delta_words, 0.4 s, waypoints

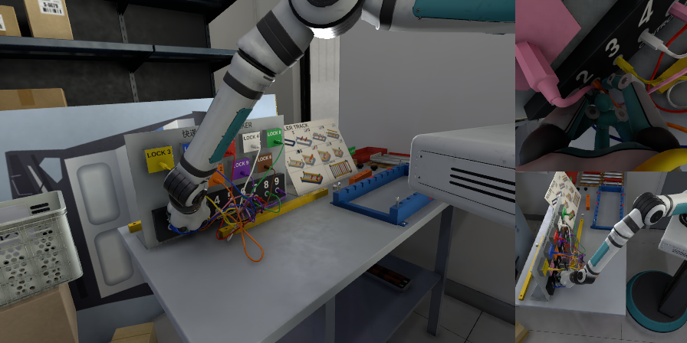R -214 328 694, -23 67 71, 33 74 -59, 26, tips 0 17 121, 12 -2 144, -15 -21 74, 13 -14 97, -11 1 143. Base. Camera 386, -2 27 96, 100 7 0

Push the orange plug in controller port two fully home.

R right 4 down 2 near 2 ccw 7 open 6t500511482i484503490m502502515r500498496l515499491 B500500500
